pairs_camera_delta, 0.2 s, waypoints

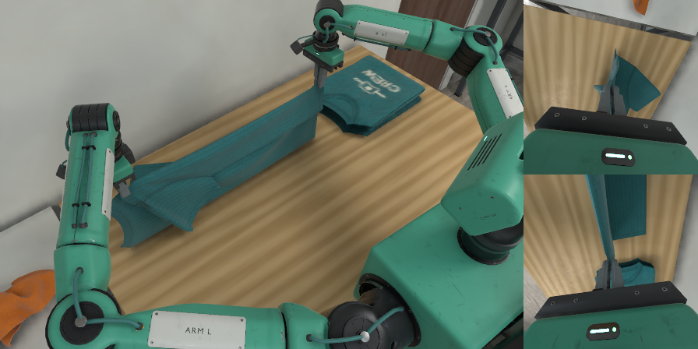R 168 -268 1186, 0 64 77, -63 -59 50, 4. L -317 36 930, -1 64 77, -63 -59 49, 4. Base. Camera 989, 0 -64 -77

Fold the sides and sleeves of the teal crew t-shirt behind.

R: position x=-7 y=-9 z=+1 rotation rx=+0.3 ry=-0.1 rz=+0.0 grip=-4 | L: position x=-7 y=-10 z=+1 rotation rx=+0.0 ry=-0.2 rz=+0.1 grip=-4
